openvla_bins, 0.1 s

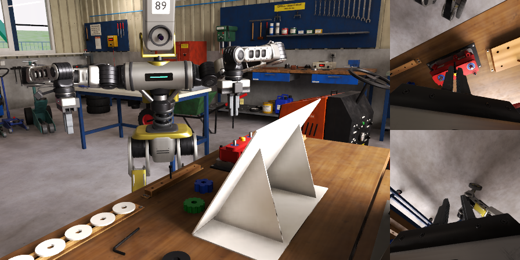R -458 -2 1171, 3 97 24, -53 -19 82, 28. L 143 -66 1202, 2 97 24, 95 -9 29, 9. Base. Camera 412, -2 -97 -25

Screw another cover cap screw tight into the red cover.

128 128 128 128 128 128 64 136 131 138 126 121 127 0 128 128 128
